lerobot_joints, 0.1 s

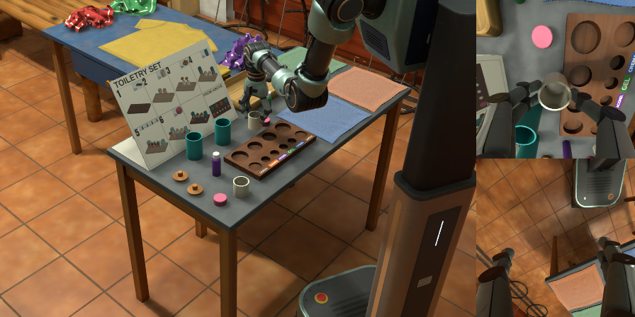R joints -38 79 125 58 -66 -52, 294 -399 204, 0 0 -100, 0 100 0, 126, tips 0 -75 146, 12 74 147, -12 74 147. L joints 14 0 76 0 -90 25, 495 238 85, 0 0 -100, -91 -42 0, 40, tips 0 29 145, 12 -28 147, -12 -28 146. Torso joints 862. Base. Camera -974 910 1117, 74 -31 -60, -38 -93 1
{"right_j1.pos": -37.7, "right_j2.pos": 78.8, "right_j3.pos": 125.1, "right_j4.pos": 58.4, "right_j5.pos": -65.7, "right_j6.pos": -51.8, "right_grip.pos": 100, "right_thumb_x.pos": 0.0, "right_thumb_y.pos": -74.9, "right_thumb_z.pos": 145.6, "right_index_x.pos": 11.5, "right_index_y.pos": 73.6, "right_index_z.pos": 146.7, "right_middle_x.pos": -11.5, "right_middle_y.pos": 73.6, "right_middle_z.pos": 146.7, "left_j1.pos": 14.1, "left_j2.pos": 0.3, "left_j3.pos": 76.3, "left_j4.pos": 0.5, "left_j5.pos": -90.1, "left_j6.pos": 24.9, "left_grip.pos": 32, "left_thumb_x.pos": 0.0, "left_thumb_y.pos": 28.8, "left_thumb_z.pos": 145.2, "left_index_x.pos": 11.5, "left_index_y.pos": -28.4, "left_index_z.pos": 146.5, "left_middle_x.pos": -11.5, "left_middle_y.pos": -28.0, "left_middle_z.pos": 146.5, "t1.pos": 862.0, "forward.pos": 0.0, "left.pos": 0.0, "turn_left.pos": 0.0}

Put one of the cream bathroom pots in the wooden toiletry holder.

{"right_j1.pos": -37.6, "right_j2.pos": 78.6, "right_j3.pos": 125.1, "right_j4.pos": 58.4, "right_j5.pos": -65.8, "right_j6.pos": -51.9, "right_grip.pos": 100, "right_thumb_x.pos": 0.0, "right_thumb_y.pos": -74.9, "right_thumb_z.pos": 145.6, "right_index_x.pos": 11.5, "right_index_y.pos": 73.6, "right_index_z.pos": 146.8, "right_middle_x.pos": -11.5, "right_middle_y.pos": 73.6, "right_middle_z.pos": 146.8, "left_j1.pos": 10.8, "left_j2.pos": -1.6, "left_j3.pos": 80.6, "left_j4.pos": -1.4, "left_j5.pos": -91.2, "left_j6.pos": 25.5, "left_grip.pos": 20, "left_thumb_x.pos": 0.0, "left_thumb_y.pos": 15.8, "left_thumb_z.pos": 142.0, "left_index_x.pos": 11.5, "left_index_y.pos": -18.0, "left_index_z.pos": 144.4, "left_middle_x.pos": -11.5, "left_middle_y.pos": -17.7, "left_middle_z.pos": 144.3, "t1.pos": 862.1, "forward.pos": 0.0, "left.pos": 0.0, "turn_left.pos": 0.0}
